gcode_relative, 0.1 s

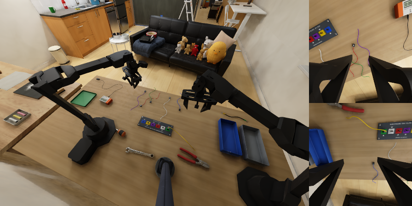R 279 -65 226, 6 -8 -99, -1 100 -8, 66. L 352 329 208, 2 3 -100, 48 87 4, 32. Camera -88 25 663, 59 21 -78, 33 -94 0

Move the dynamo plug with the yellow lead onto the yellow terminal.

T1 G91 G1 X-2.6 Y-15.1 Z9.1
T2 G91 G1 X-9.8 Y-22.3 Z-9.8 A0.2 B0.1 C-5.3 S32.0
